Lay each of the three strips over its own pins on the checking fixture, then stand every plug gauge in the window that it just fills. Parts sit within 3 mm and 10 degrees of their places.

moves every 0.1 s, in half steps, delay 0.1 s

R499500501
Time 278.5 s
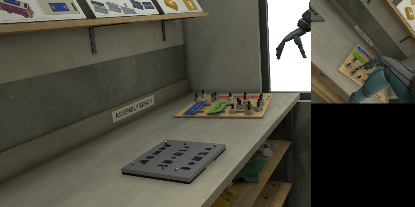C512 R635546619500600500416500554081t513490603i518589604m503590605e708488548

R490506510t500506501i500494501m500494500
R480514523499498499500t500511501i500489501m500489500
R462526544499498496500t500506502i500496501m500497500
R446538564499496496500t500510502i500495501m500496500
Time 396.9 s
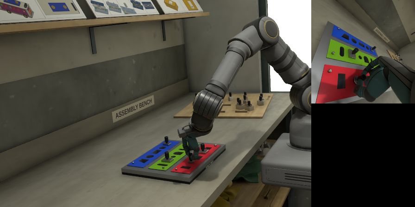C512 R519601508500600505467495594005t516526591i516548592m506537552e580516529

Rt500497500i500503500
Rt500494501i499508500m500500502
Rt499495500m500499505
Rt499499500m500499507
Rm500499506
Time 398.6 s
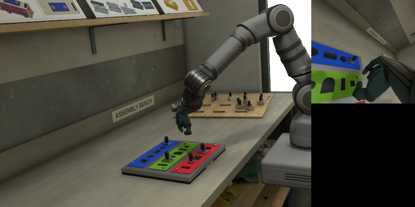C512 R517592541500600504467496594012t515522591i515557592m506536562e594508538

R500500673
R513500671499500501500
R525500670
R538498669
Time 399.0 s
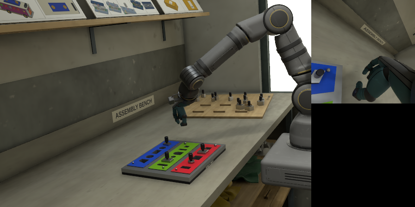C512 R517592572500600504467496594012t515522591i515557592m506536562e596508543

R551498665
R562498659
R572500655
R584500650
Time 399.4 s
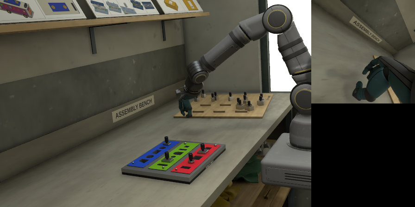C512 R525592599500600503467497594012t515522591i515557592m506536562e599508548

R594500643
R605500635e532500530
R615500628
R625500618
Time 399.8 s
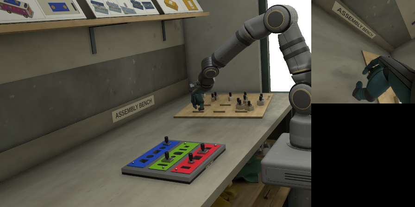C512 R540592622500600504467497594012t515522591i515557592m506536562e603508552

R633500608
R640500596500500500500
R646500587
R654498576
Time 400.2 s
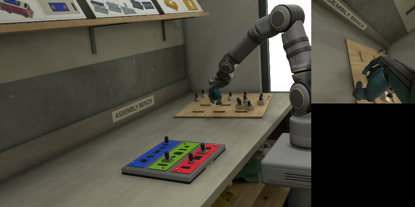C512 R562592640500600503467497594012t515522591i515557592m506536562e609508557

R659498566500500500500
R663498556
R662500555
R654502568e587524535
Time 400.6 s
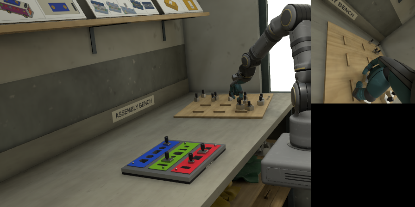C512 R584592650499600503467497594012t515522591i515557592m506536562e619508560

R640500584500500500500e585538551
R619500600e574550565
R593500605
R566502592500500500500
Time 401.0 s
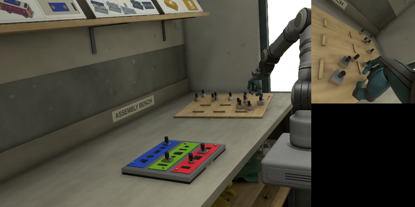C512 R609592664499600503467497594012t515522591i515557592m506536562e633513567

R547502572
R526502544
hold
hold
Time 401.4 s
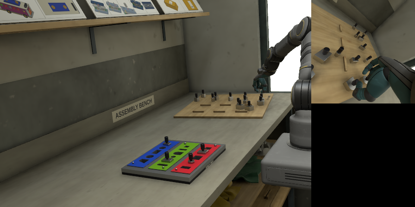C512 R617593675499600502467498594012t515522591i515557592m506536562e637521576

hold
R500498500
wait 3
R497498500
hold
hold
R499510499
R500522500
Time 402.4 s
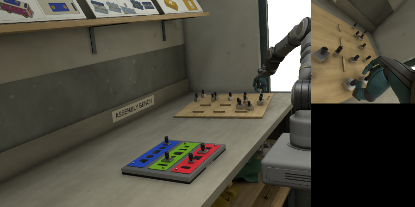C512 R617592676499600503467497594012t515522591i515557592m506536562e637522577

R500534500
R500538500
R500534500
R500528500
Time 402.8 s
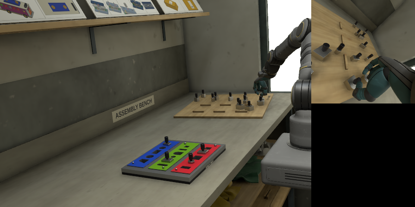C512 R618596676499600503467497594012t515522591i515557592m506536562e638523578

hold
R499508499
hold
hold
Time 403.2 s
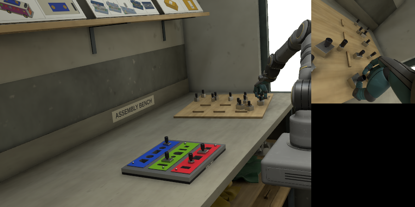C512 R618600676499600503467497594012t515522591i515557592m506536562e638524579

R499500501
hold
Rt500505500i500494500
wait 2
Ri501494500
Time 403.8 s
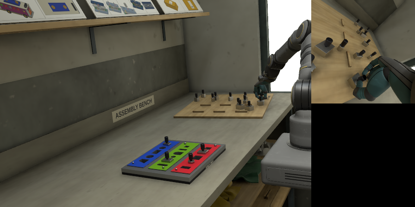C512 R618600676499600503467497594008t515525591i515553592m506536562e638524579

Rt500497500i501494500
Ri501494500
Rt500500499i500499499
Rt500505498i500498498m500500499
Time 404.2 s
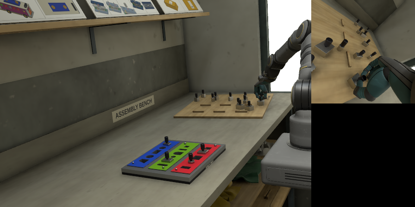C512 R618600676499600503467497594005t515524591i516547593m506536562e638524579

Rt500506498m500500497
Rt500503499
R500488500t501504499i501497499m500500497
R500468500i501496498m500500497
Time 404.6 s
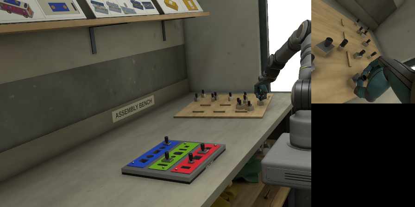C512 R618601676499600503467497594004t515526590i515548592m506536561e638524579

R496438496500498500500t501505498
R488410484500492500500t500505498i500495498m500500497
R468408458500480500500
R442430423500462500500t500506498i501494497m500500497
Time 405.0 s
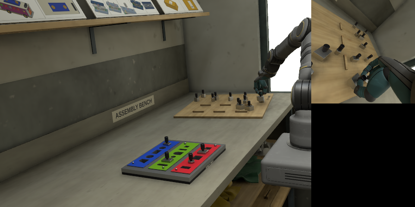C512 R617593675499600503466497594003t515526590i516547592m506537557e638521577

R418462393499446501500
R404484375497434500500t501507497i501493496
R397494371497428500500m500501498e521476444
R392498371500426500500e521486455
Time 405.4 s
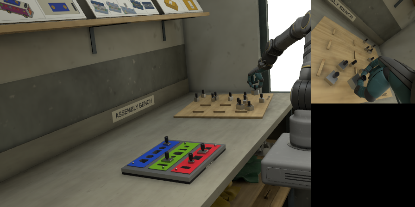C512 R606584661498600503444497583003t515526590i515547592m506537554e639515566

R386500376499424501500
R380500385499422501500
R374500393499420501500
R370498397499420501500
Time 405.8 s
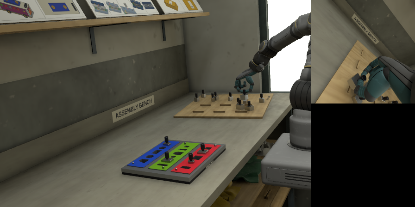C512 R588584641498600502415498553003t515526590i515547592m506538553e641513560

R367498397499422501500
R369498396499426501500
R372500390499430501500
R376500386499434501500
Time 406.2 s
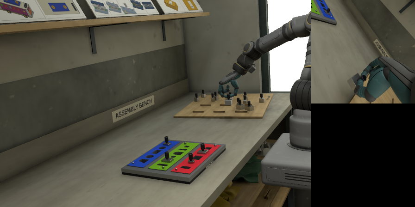C512 R567584624498600501401498512003t515526590i515547592m506538553e641514565

R382500381500438500500
R389498377500440500500
R396498370500442500500
R405498364499442501500
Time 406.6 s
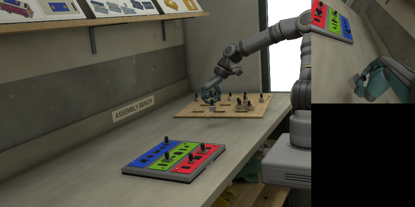C512 R548584605498600500403498476003t515526590i515547592m506538553e634516570

R413500359499442501500
R422500353499442501500
R432498349499444501500
R440498346500442500500
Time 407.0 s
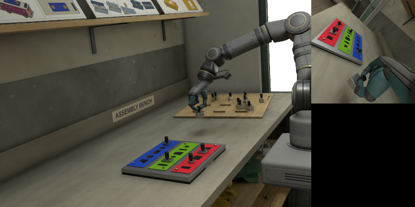C512 R533584582498600499416498446003t515526590i515547592m506538553e625517575

R447498345500442500500
R452498344500438500500
R447498345499436501500
R435498349499434501500
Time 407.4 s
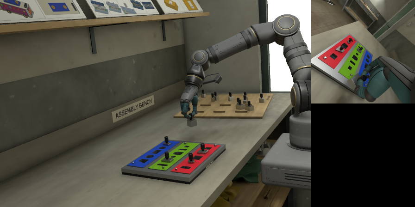C512 R523584557499600499438498421003t515526590i515547592m506538553e613518577

R431512369499440501500
R438536396500450500500
R457556430500466500500
R477560464
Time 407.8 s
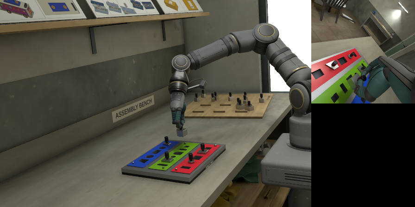C512 R513586534500600498469498405003t515526590i515547592m506538553e594525577

R490550487
R499532499
R500516500
hold
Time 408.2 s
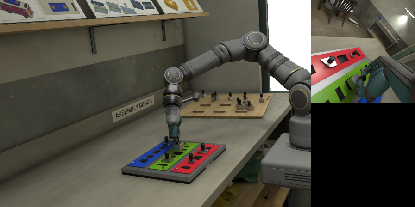C512 R510595530500600498477498403003t515526590i515547592m506538553e587530577

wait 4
R501498501
hold
hold
R501500501497500500500
R501504501496500499500
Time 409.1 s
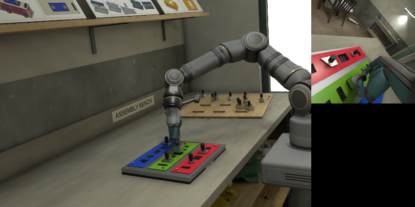C512 R510596530500600498476498403003t515526590i515547592m506538553e587530577

R500506500
R500506500496500499500
R500506500
R501506501
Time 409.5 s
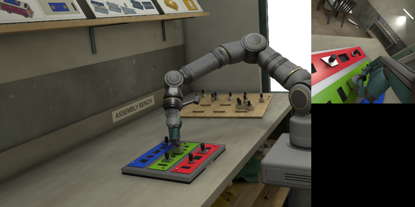C512 R510597529500600496476496403003t515526590i515547592m506538553e586531578

R500508503
R500508503
R500510500
R500512500
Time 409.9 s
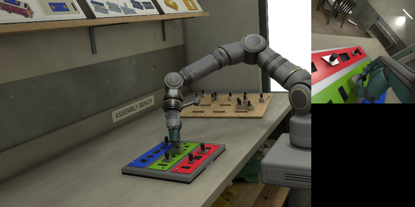C512 R510598530500600495476495403003t515526590i515547592m506538553e586532578

R500512500
R501512501
R501510501
hold
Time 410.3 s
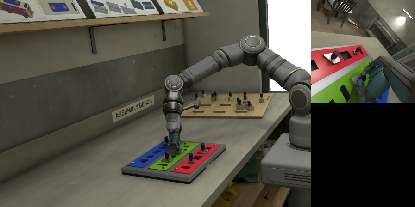C512 R510600530500600495476495403003t515526590i515547592m506538553e585533578

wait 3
R501500501t501503499i501496498
Rt500500499i500499500
Rt500499500i500501500
Rt500498500i500502500
Rt500497500i500502499
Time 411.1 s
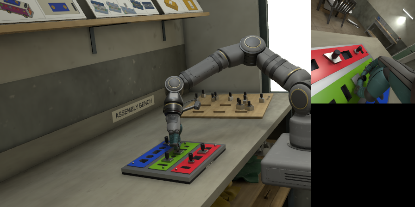C512 R510601530500600495476495403004t515526590i515548593m506538553e585533578

Rt500497500i500503499
Rt499494500i499509499m500499504
Rt499497500i499508500m500499506
Rt499500500m500498506
